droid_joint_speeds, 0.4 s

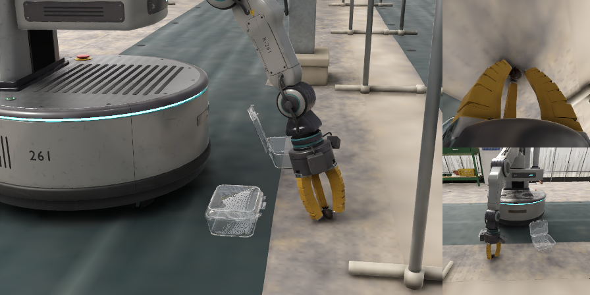R joints 18 110 44 8 90, 563 -162 14, 29 -9 -95, 91 -29 31, 31. Torso joints 18. Camera 530 -1353 575, -15 93 -34, 99 15 -1

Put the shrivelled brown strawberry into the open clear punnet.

[0.00, 0.08, -0.15, 0.07, 0.00, 0.89, 0.000]
